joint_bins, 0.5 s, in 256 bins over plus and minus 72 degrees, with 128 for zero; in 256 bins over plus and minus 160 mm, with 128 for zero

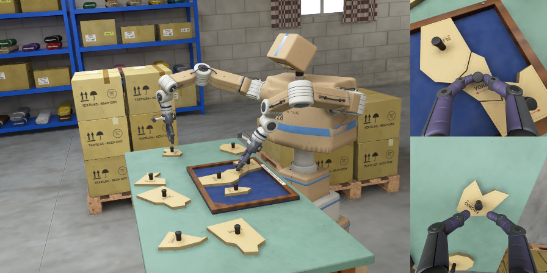R joints 125 45 -141 60 -80 34 -153, 422 -524 899, -5 2 -100, -34 -94 0, 31, tips 0 -24 146, 0 23 146. L joints 111 -2 -110 113 -52 -24 -111, 380 -52 858, 41 -40 -82, -69 -73 0, 12, tips 0 14 146, 0 -14 146. Torso joints 406. Base. Camera 1529 1257 1508, -57 -77 -28, -79 61 -7

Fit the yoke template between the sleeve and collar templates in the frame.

127 130 129 130 129 126 130 62 128 128 128 128 128 128 128 128 128 128 128 128 128 22 128 136 130 128 117 132 128 128 128 128
